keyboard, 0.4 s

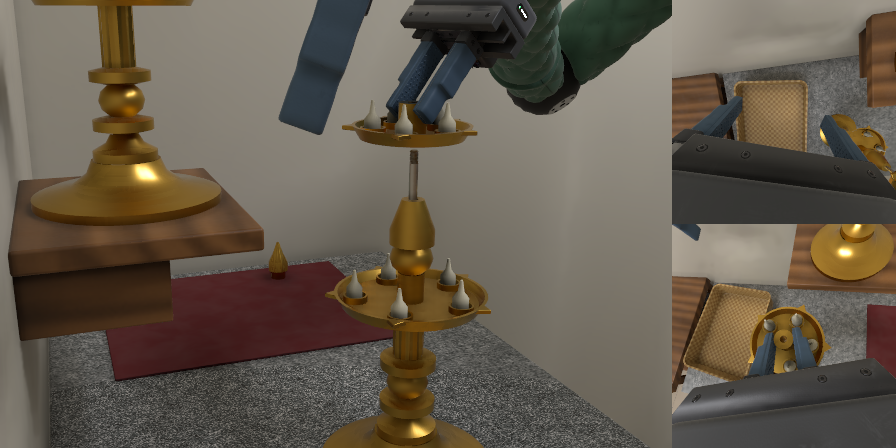R 70 84 682, -52 75 -42, -63 0 78, 25. L -14 50 410, -33 93 -13, -2 13 99, 110. Base. Camera 1205, 0 27 96, 100 0 0

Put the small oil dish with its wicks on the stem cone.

R> s3 x24 L> w1
